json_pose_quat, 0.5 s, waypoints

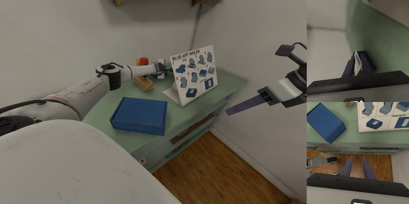R 535 -17 171, 7 42 -91, 91 -40 -12, 36. L 817 484 86, 85 32 -42, -32 -31 -89, 23. Base. Head 39 42. Camera 134 52 457, 57 46 -68, 63 -78 0
{"right": {"position": [0.535, -0.017, 0.171], "rotation": [0.162, -0.826, -0.521, -0.142], "gripper": 0.036}, "left": {"position": [0.817, 0.484, 0.086], "rotation": [0.414, -0.734, 0.415, -0.344], "gripper": 0.023}, "base": [0.000, 0.000, 0.000], "head": [0.682, 0.742]}

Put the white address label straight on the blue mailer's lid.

{"left": {"position": [0.818, 0.486, 0.091], "rotation": [0.417, -0.731, 0.418, -0.343], "gripper": 0.000}}
